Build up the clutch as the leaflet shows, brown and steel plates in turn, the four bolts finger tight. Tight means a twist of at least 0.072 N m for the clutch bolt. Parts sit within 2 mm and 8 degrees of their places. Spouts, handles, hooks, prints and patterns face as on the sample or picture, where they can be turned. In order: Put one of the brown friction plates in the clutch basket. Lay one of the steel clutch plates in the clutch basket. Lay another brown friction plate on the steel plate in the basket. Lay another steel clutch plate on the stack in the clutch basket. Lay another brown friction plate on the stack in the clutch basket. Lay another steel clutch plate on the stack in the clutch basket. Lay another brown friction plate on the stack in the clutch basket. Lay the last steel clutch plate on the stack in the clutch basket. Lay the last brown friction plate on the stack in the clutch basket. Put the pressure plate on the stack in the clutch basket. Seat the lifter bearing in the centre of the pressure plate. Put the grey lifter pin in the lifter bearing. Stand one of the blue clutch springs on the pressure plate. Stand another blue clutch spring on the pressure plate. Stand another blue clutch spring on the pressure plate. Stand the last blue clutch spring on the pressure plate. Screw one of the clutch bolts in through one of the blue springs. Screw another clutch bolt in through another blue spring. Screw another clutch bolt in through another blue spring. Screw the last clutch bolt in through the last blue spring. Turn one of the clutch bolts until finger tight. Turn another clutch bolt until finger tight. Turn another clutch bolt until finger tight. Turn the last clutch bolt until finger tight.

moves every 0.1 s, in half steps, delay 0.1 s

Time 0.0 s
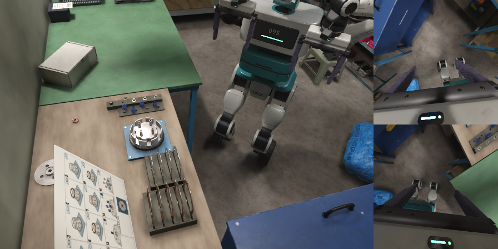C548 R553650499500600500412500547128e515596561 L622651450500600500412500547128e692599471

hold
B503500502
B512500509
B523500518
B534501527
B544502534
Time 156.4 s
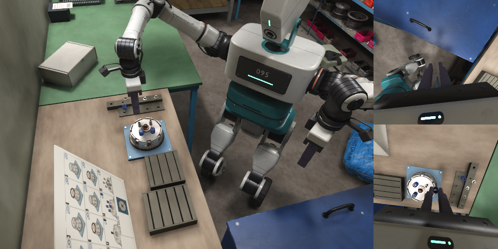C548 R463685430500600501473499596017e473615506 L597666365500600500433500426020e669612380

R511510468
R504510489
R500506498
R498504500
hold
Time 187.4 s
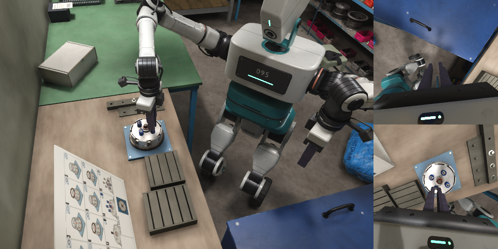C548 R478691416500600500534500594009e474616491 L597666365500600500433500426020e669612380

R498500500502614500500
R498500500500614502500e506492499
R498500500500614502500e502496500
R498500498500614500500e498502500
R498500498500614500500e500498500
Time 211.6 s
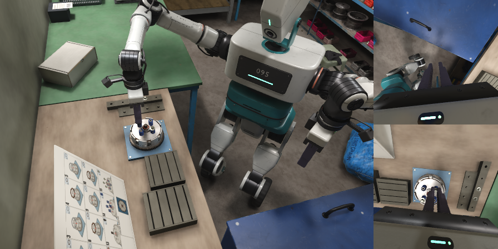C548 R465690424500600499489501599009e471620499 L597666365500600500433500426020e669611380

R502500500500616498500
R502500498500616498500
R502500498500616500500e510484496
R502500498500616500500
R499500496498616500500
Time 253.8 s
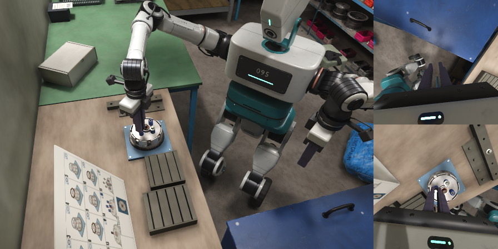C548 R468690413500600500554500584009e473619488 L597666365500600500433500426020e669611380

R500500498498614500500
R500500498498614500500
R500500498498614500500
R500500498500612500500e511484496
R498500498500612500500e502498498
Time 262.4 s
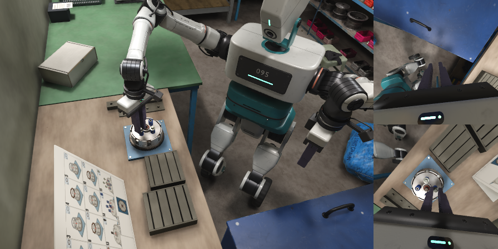C548 R468691413500600500450500413016e476615487 L597666365500600500433500426020e669611380

R500500500500386500500
R500502500500388500500
R500500500500388500500e490518502
R500500500500386500500
R500500500500386500500
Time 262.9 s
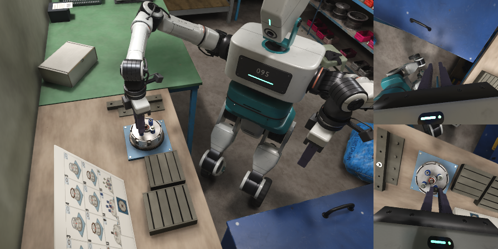C548 R468691413500600500554500416016e473620488 L597666365500600500433500426020e669611380

R502500500500386500500e492516501
R500500500500386500500
R500500500500386500500
R500500500500388500500
R500500500500388500500
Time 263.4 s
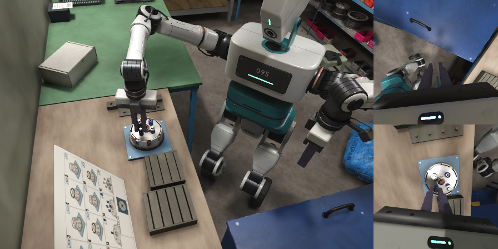C548 R468691413500600500600500509016e471623488 L597666365500600500433500426020e669611380

R500500500500386500500
R500500500500386500500e504492499
R500500500500386500500
R500500500500386500500
R498500502502386500500e502498500
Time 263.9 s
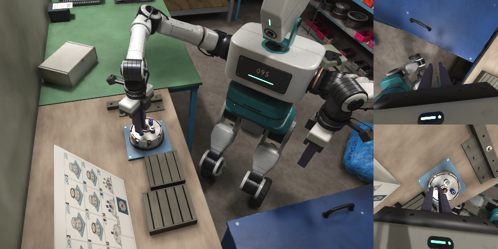C548 R468691413500600500538501593016e471623488 L597666365500600500433500426020e669611380

R500500500502386500500
R502500498500388500500
R500500500500388500500e500498502
R498500502500394500484
R500500500500434500500
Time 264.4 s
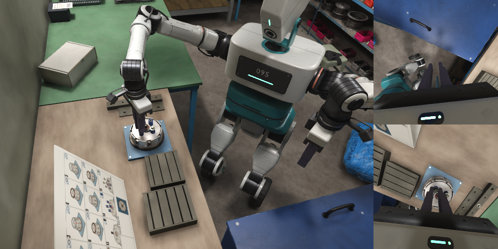C548 R468691413500600500436500577016e471623488 L597666365500600500433500426020e669611380

R500500500500478500500
hold
R500500500
hold
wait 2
R500500500500548500500
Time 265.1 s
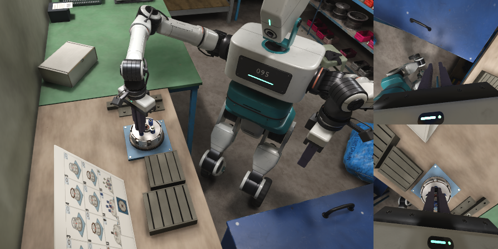C548 R468691413500600500423500563009e471623488 L597666365500600500433500426020e669611380

R500500500500596500500
R500500500500612500500e506486499
R500500500500614500500
R500500500500614500500
R500500500500614500500e508486497
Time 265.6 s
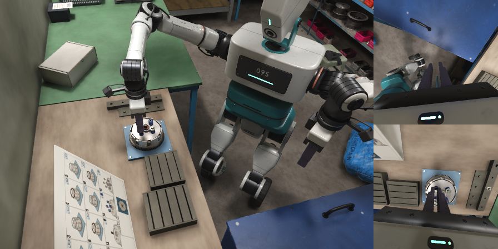C548 R468691413500600500492500600009e473620488 L597666365500600500433500426020e669611380

R500500500500612500500
R500500498500612500500
R500500498500614500500e511484496
R500500498500614500500
R500500498500614500500
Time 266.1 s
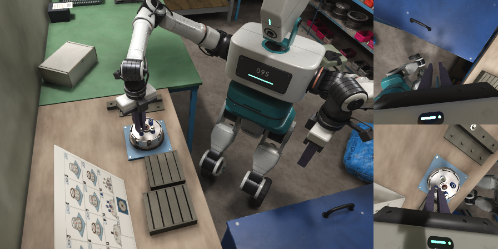C548 R468691413500600500584500554009e475615487 L597666365500600500433500426020e669611380

R500500498498614502500e502494500
R498500498498614502500
R498500498498612500500e498504500
R498500498500612500500e498504500
R498500498500614500500e496506501
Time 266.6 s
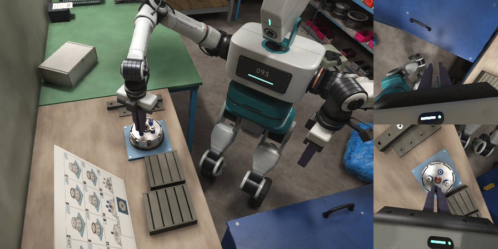C548 R468691413500600500587500450009e477613487 L597666365500600500433500426020e669611380

R498500498500614500500
R498500498500614500500e502498500
R498500498500614502500e500500502
R498500498500614502500e498502500
R498500498500614502500e500500500
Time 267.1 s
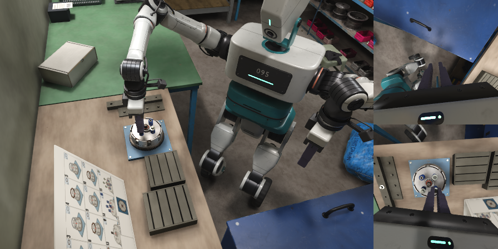C548 R468691413500600500496500400009e477613487 L597666365500600500433500426020e669611380

R498500500500614500500e498502502
R498500500500614500500e500500502
R498500500500606502510
R498500500500564502507
R498500500500522500500
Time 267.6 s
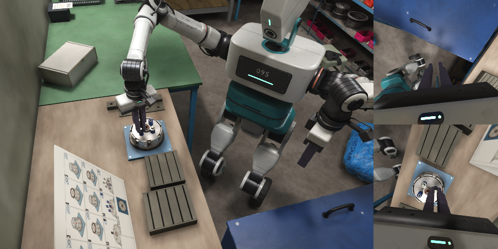C548 R468691413500600500410500456009e478612487 L597666365500600500433500426020e669611380

hold
hold
hold
R500500500500490500500
R500500500500450500500e490514504
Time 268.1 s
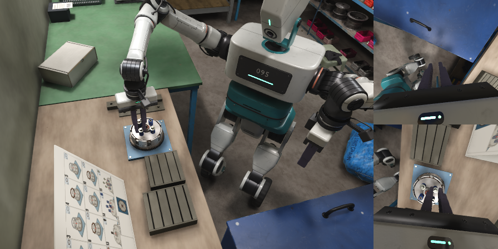C548 R468691413500600500406500465016e478612487 L597666365500600500433500426020e669611380

R500500500500408500500
R500502500500392500500
R500500500500388500500e487520504
R500500500500386500500
R500500500500386500500
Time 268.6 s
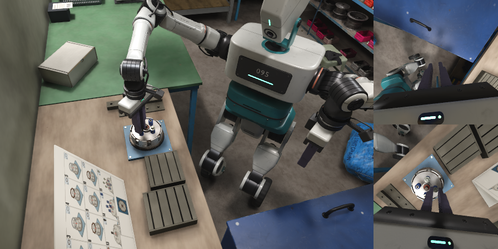C548 R468691413500600500460500408016e475616487 L597666365500600500433500426020e669611380

R500500500500386500500e490518504
R500500500500386500500
R500500500500388500500e490518502
R500500500500388500500
R500502502500386500500
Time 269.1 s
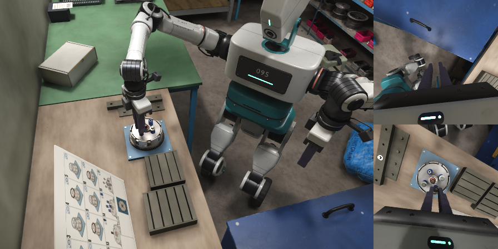C548 R468691413500600500563500422016e472621488 L597666365500600500433500426020e669611380

R500500500500386500500e492516501
R502500500500386500500
R500500500500386500500e500500502
R500500500500386500500
R500500498500388500500
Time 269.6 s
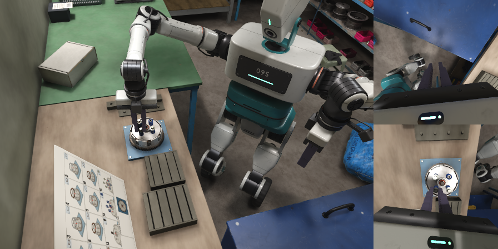C548 R468691413500600500598500520016e471623488 L597666365500600500433500426020e669611380

R500500500500388500500e502496500
R500500500500386500500
R500498500500386500500
R500500500502386500500e501498496
R500502500502386500500
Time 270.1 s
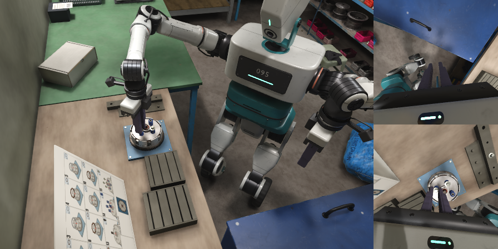C548 R468691413500600500528501596016e471623488 L597666365500600500433500426020e669611380

R500500500500386500500
R500500500500388500500e500498502
R500500500500394500484
R500500500500434500500
R500500502500478500500
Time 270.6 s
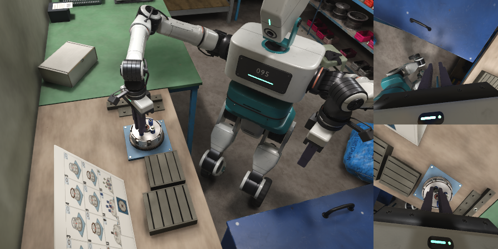C548 R468691413500600500429500570016e471623488 L597666365500600500433500426020e669611380

R500500500
hold
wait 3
R500500500500546500500
R500500500500592500500
R500500500500608500500
